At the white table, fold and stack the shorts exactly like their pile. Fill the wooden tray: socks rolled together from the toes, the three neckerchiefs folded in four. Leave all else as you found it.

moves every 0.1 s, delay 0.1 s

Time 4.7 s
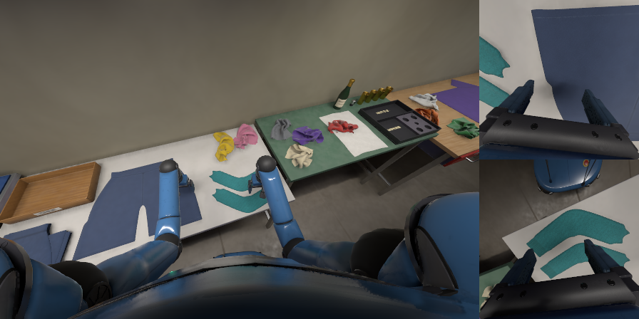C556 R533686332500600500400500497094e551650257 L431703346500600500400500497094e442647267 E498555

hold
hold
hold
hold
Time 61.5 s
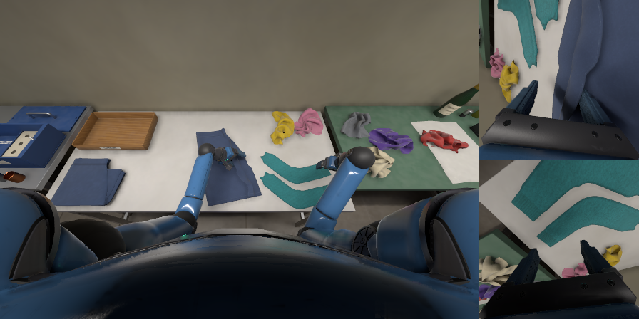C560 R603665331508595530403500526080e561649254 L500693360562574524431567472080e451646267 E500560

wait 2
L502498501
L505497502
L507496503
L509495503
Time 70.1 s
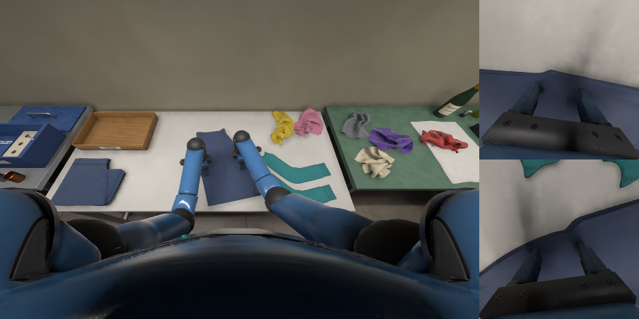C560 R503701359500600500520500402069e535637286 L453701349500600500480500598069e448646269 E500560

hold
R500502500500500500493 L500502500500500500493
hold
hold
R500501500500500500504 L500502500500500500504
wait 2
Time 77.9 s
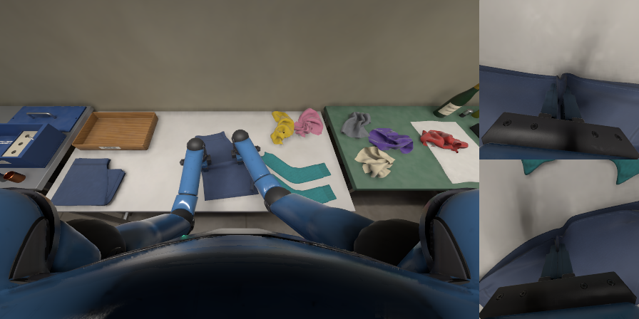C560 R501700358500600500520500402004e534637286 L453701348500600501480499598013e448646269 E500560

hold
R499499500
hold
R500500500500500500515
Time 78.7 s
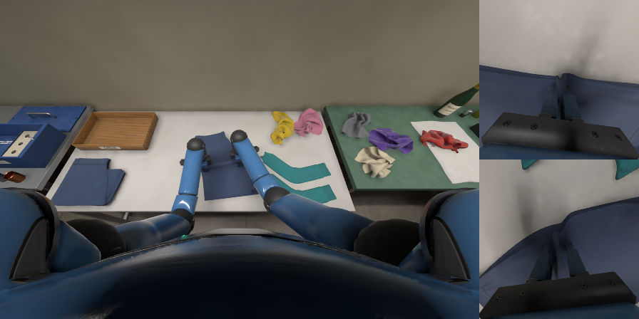C560 R500700357500600500520500402030e534636286 L453701349500600501480499598013e448646269 E500560

hold
hold
hold
R500500500500500500515
R500499500
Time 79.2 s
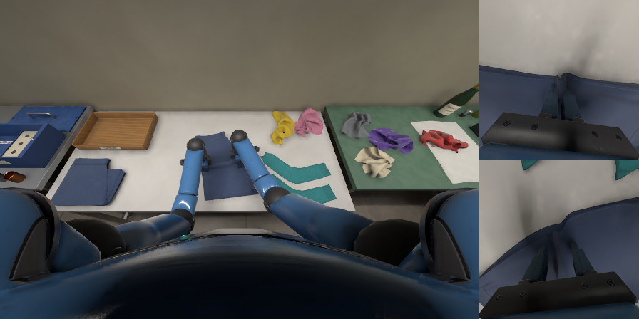C560 R500699357500600500520500402051e534637286 L453701349500600501480499598013e448646269 E500560

R500499500500500501504
R502498501499497504500
R505497501498494506500
R508496501497493508500 L500502500
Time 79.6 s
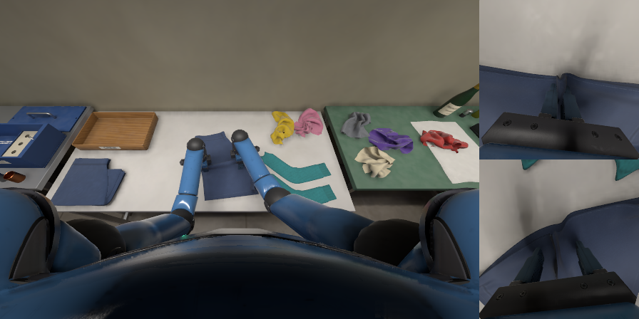C560 R500698358496600499523500403063e536637285 L453701349500600501480499598013e448646269 E500560

R511496501497493508505
R513496502498493508500
R512496502498493508500
R509497501497493508500
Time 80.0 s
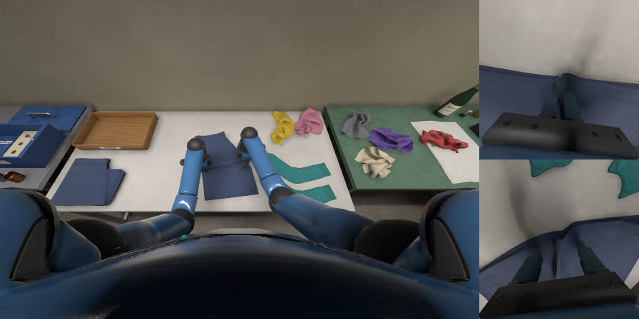C560 R505697358486599495532500405068e539638286 L453701349500600501480499598013e448646269 E500560

R506498501497494508500
R504499501498496505500
R501500500500498501503
R500500500500500500500
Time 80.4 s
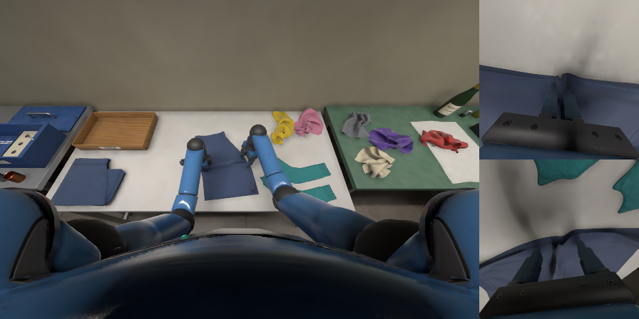C560 R508696358476596489540500409068e542637287 L453701349500600501480499598013e448646269 E500560

hold
hold
hold
hold
hold
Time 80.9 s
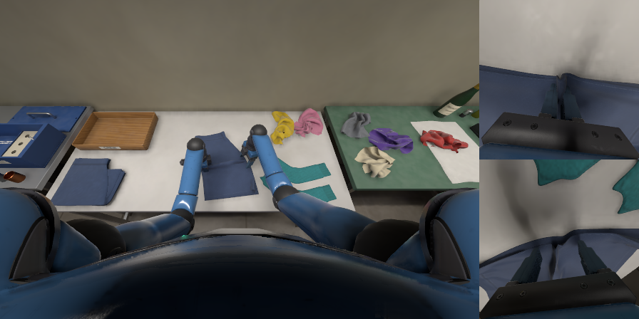C560 R508696358476596489540500408071e543637287 L453701349500600501480499598013e448646269 E500560

R500501501500498500500
R500503501499497499500
R501504502499497499500
R501506501499496500500
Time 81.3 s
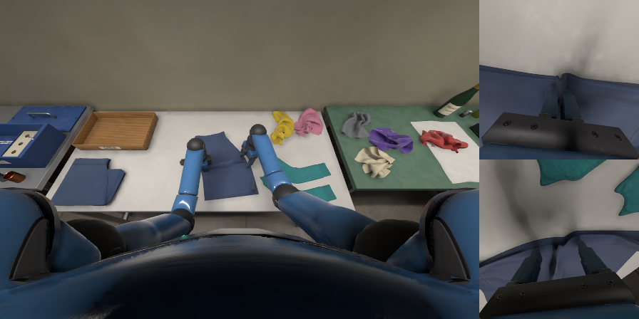C560 R508697359477597488543499410071e542636289 L453701349500600501480499598013e448646269 E500560

R501506501499496500500
R500505501499497499500
R500505501
R500505500
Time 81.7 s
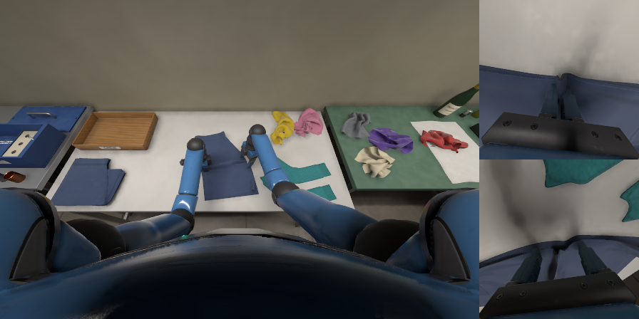C560 R508699359478597486547497412071e542635291 L453701349500600501480499598013e448646269 E500560

R500504500
R500504500500500500497
R500503500
R500502500
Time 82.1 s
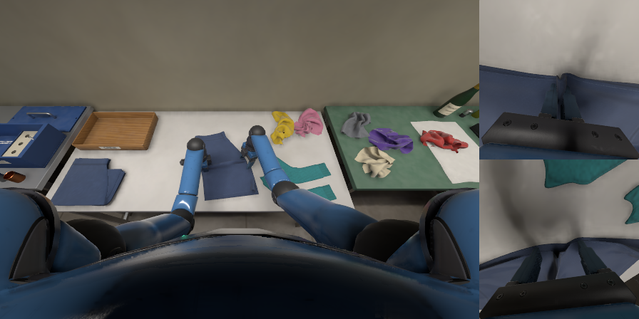C560 R508701359478597486547498412070e542635291 L453701349500600501480499598013e448646269 E500560

R500502500500500500496
hold
R500502500500500500503
hold
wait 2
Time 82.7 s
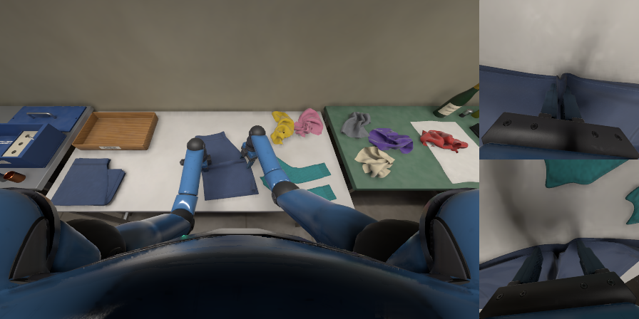C560 R508701359478597486547498412067e542635291 L453701349500600501480499598013e448646269 E500560

hold
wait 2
R500502500499500500494
hold
hold
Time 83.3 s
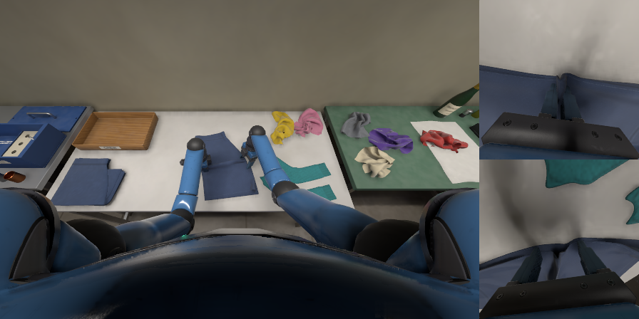C560 R508701359478597486548498412069e542635291 L453701349500600501480499598013e448646269 E500560

hold
hold
hold
R500502499500500500494
R501502498
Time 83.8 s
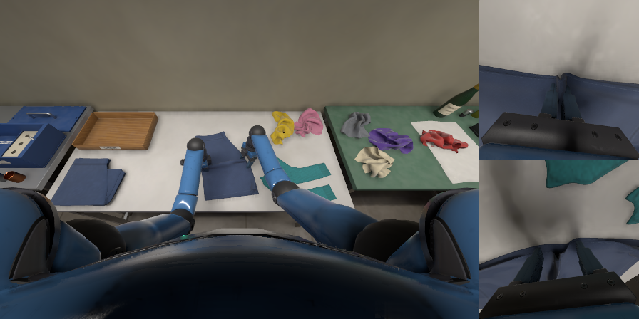C560 R508701359478597486548498412058e542635291 L453701349500600501480499598013e448646269 E500560

R501502497500500500494
R502502497
R502502497499500500493
R501502497
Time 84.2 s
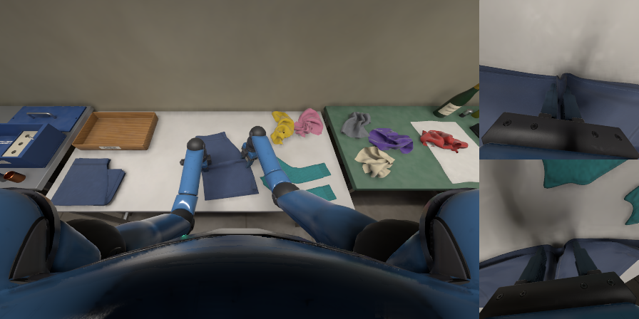C560 R509701358478597486548499412046e542636290 L453701349500600501480499598013e448646269 E500560

R501502497500500500495
R501502497
R501502497500500499494
R501502497
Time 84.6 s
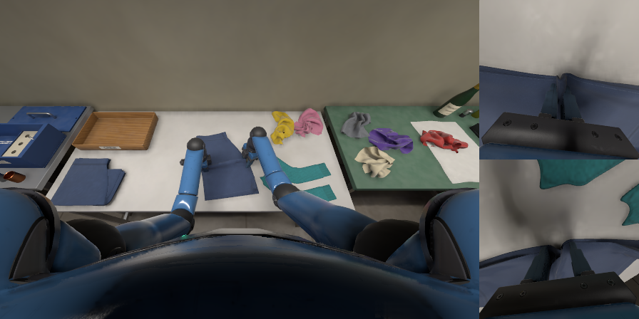C560 R509701357478597486548499412035e542637289 L453701349500600501480499598013e448646269 E500560

R501502497499500500494
R502502497
R502502498500500500494
R501502497
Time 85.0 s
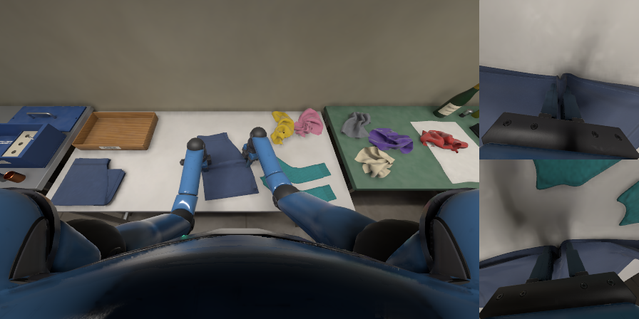C560 R510701356478597486548498412024e543637288 L453701349500600501480499598013e448646269 E500560

R501502497500500500493
R502503497
R502503498499500500494
R501503497
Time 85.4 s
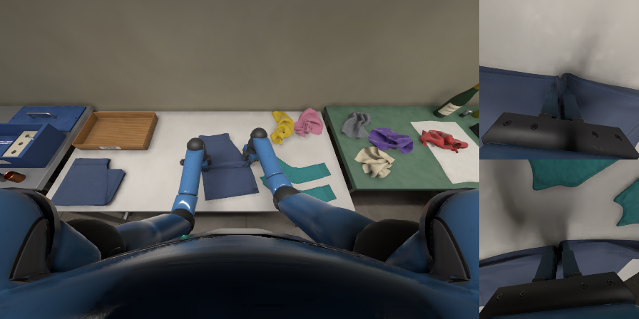C560 R510701356478597486548498412013e543638287 L453701349500600501480499598013e448646269 E500560

R501503497500500500495
R502503497
R503503497500500499495
R503503496499500499495
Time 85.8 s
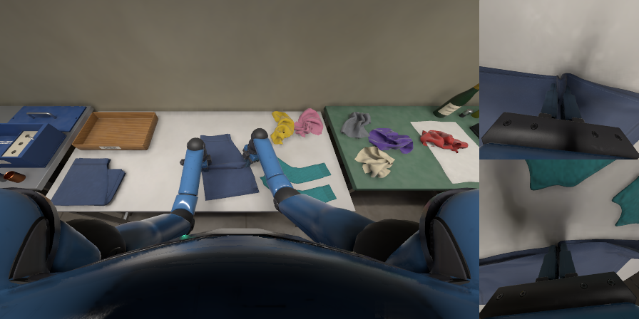C560 R510701355477596487548499412008e544638286 L453701349500600501480499598013e448646269 E500560

hold
R502504497
hold
hold
hold
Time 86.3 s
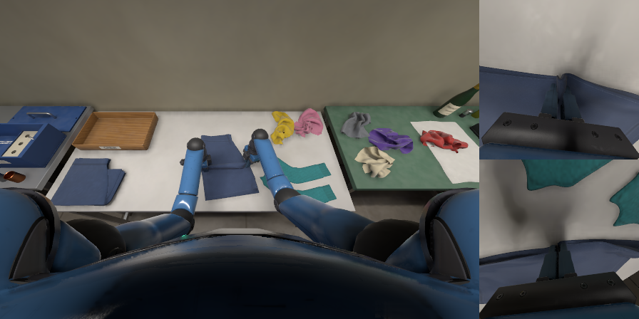C560 R511701354477596486547499412008e544639285 L453701349500600501480499598013e448646269 E500560

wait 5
R502501498 L499500500
R502499498 L499497500
R501495498 L499493500
R500490498 L499489499
R500486498 L500486499
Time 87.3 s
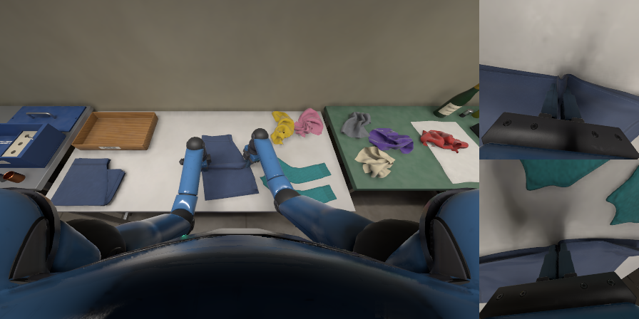C560 R511699353478596486547498412008e544639284 L453698348500600500480500598013e448646268 E500560

R500484499 L500485500
R500483499 L500484500
R500483499500501500500 L499484500
R500482498502503500500 L499482500501502500500
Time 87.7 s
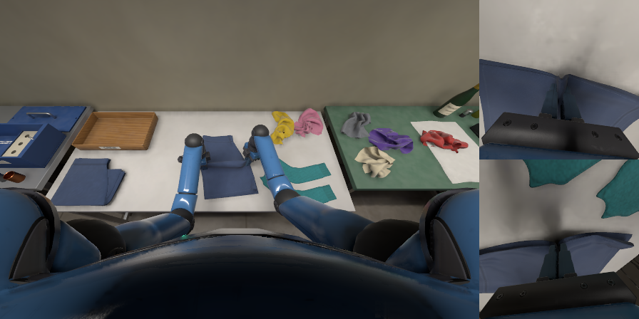C560 R511692353478597486547498412008e544639284 L453692348500600501480499598013e448646269 E500560

R500481497503505499500 L500481499502503500500
R500478497504506499500 L500478499503503500500
R500475497504507499500 L500475499503504501500
R500474496504507499500 L500474500503504501500
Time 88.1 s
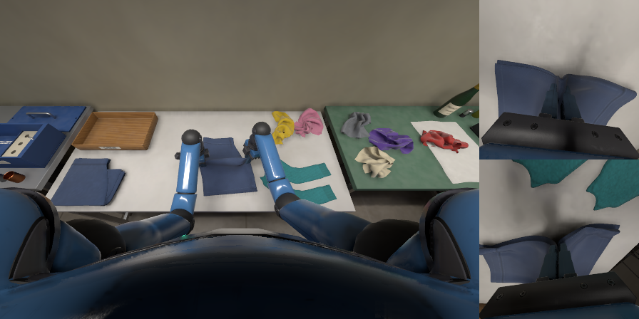C560 R510682352478597494539503408008e544641280 L453682348500600505485495599013e448646269 E500560

R500473496504507499500 L500473500503504500500
R501472496504507499500 L500474500503504500500
R500474496503506499500 L500482500503502500500
R500484497502503500500 L500493500
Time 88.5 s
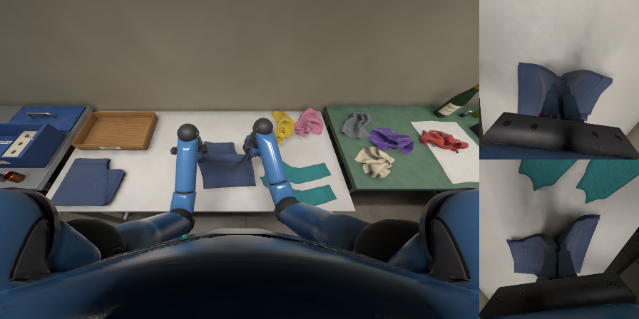C560 R511671350479598501530508405008e544642278 L453672348500600509490491599012e448646269 E500560

hold
hold
hold
R500499500500501500500 L500499500
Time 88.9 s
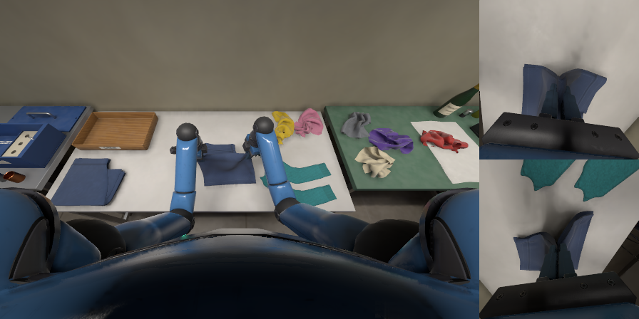C560 R511669350479598503529509405008e544642278 L453672348500600510490490599012e448646269 E500560

hold
hold
hold
L500499500
R500495500e500495500 L500495500e500495500
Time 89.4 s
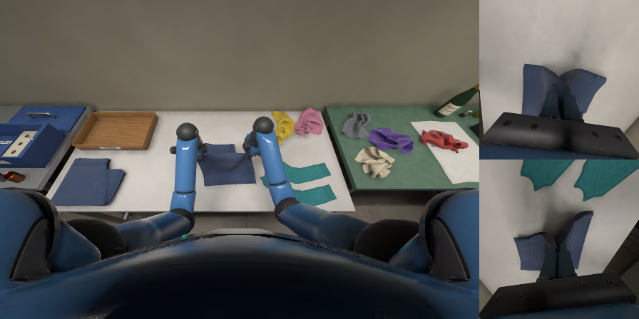C560 R511669350479598503528509404008e544642278 L453671348500600510490490599012e448646270 E500560

R500488500e500488500 L500488500e500488500
R500481500e500482500 L500481499e500482500
R501476499e500479501 L500476499e500479501
R501473499e500478502 L500473499e500478502
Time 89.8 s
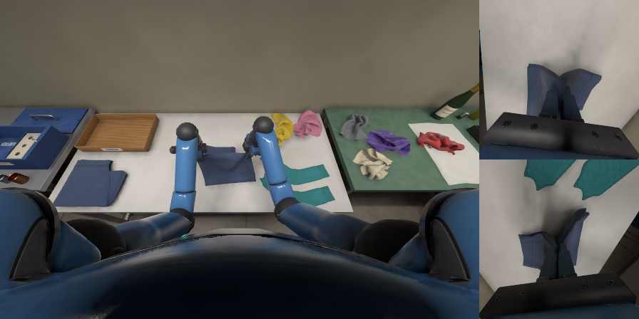C560 R511668350479598503528509404008e544642278 L453671348500600510490490599012e448646270 E500560

R500476499e500478501 L500476500e500479501
R500478500e500479501 L500478500e500479500
R500479500e500479500 L500479500e500479500
R500478500e500479500 L500478500e500479500
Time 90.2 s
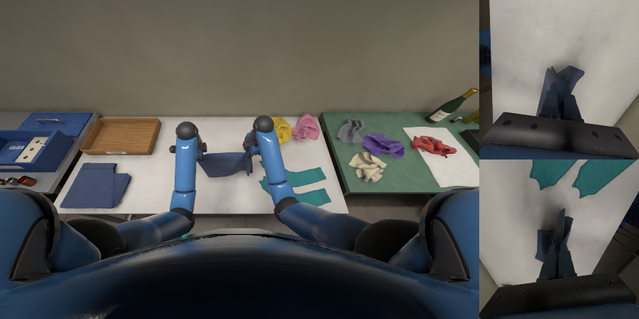C560 R511667350479598503528509404008e544642278 L453670348500600510490490599012e448645270 E500560

R500479499e500479500 L500479499e500479500
R500479499e500479500 L500480499e500479500
R500479499e500479500 L500479499e500479500
R500479500e500479500 L500478500e500479500
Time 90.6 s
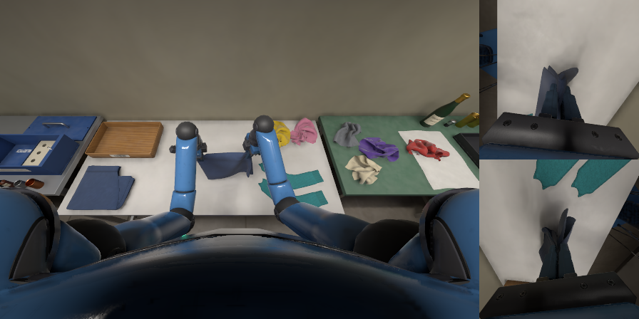C560 R510667350479598503528509404008e544642278 L453670348500600510490490599012e448645270 E500560

R501482500e500480499 L500481500e500479499
R501487500e501483498 L500488500e500483498
hold
R500499499
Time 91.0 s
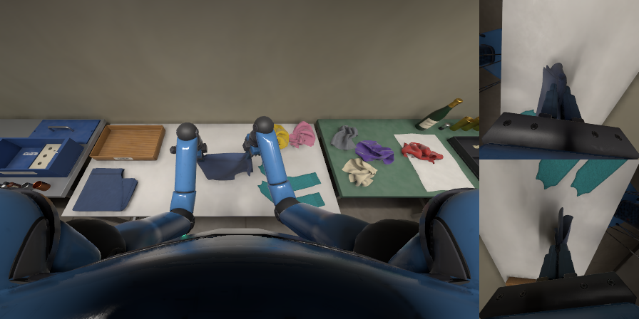C560 R511669350479598503528509404008e544642278 L453672348500600510490490599012e448646270 E500560

hold
hold
hold
hold
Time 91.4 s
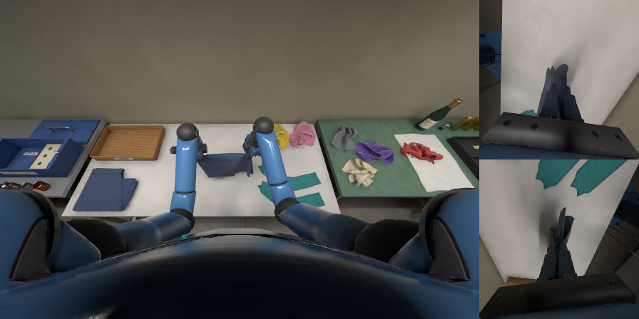C560 R511669350479598503528509404008e544642277 L453672348500600510490490599012e448646269 E500560

L500498499
R500496499502501500500 L500496499502501501500
R500494498505502500500 L500494498504502501500
R500493497506503500500 L499492497506502501500
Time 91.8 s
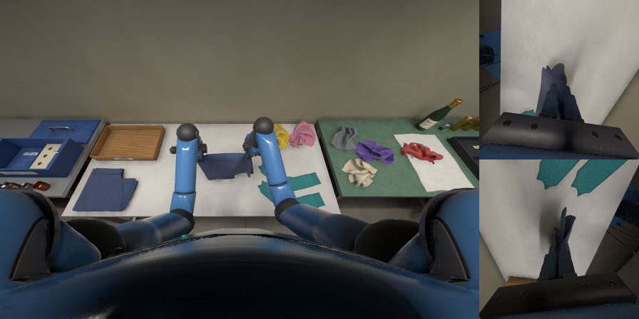C561 R511668349480598506527512404008e544643276 L453670348500599513492487599012e448646268 E500560

R500492496506503500500 L499490497506502500500
R500492496506503500500 L500489498505502500500
R500491497506503500500 L500490498505502501500
R501491497505503500500 L500489498505502501500
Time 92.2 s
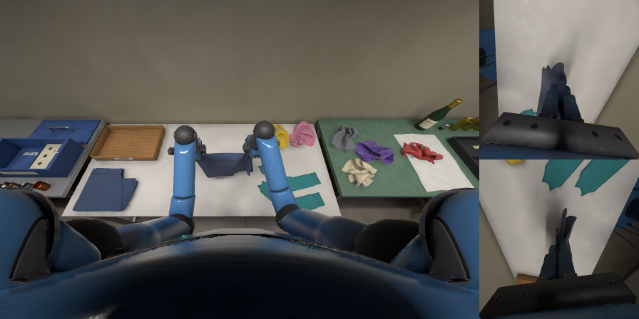C560 R511665348480597516523520405008e545644272 L453666347499598521495479598012e448647265 E500560

R501491496505503500500 L500489498505502500500
R500491496506503500500 L500489498505502500500
R500491496506503500500 L500489497506502501500
R500492496506503500500 L500489497506502501500
